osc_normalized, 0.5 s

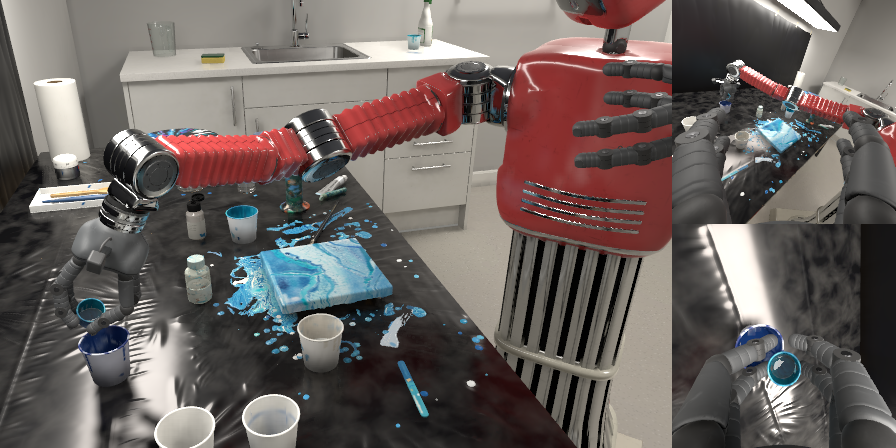R 767 -539 104, 34 -28 -90, 50 -76 42, 11, tips 18 -14 145, 18 13 144, -18 22 146, -18 -22 146. L 473 35 401, -7 -98 -16, -97 3 25, 126, tips 18 74 147, 18 -74 147, -18 -74 147, -18 74 147. Camera 1158 91 560, -78 -45 -43, -50 86 0

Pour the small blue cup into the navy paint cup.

[0.019, 0.024, -0.017, -0.319, 0.019, 0.445, 0.84, 0.000, 0.000, 0.000, 0.000, 0.000, 0.000, 0.000, 0.000, 0.000, 0.000, 0.000, 0.000, 0.000, 0.000, 0.000, 0.000, 0.000, 0.000, -1.00, 0.000, 0.000, 0.000, 0.000, 0.000, 0.000, 0.000, 0.000, 0.000, 0.000, 0.000, 0.000]
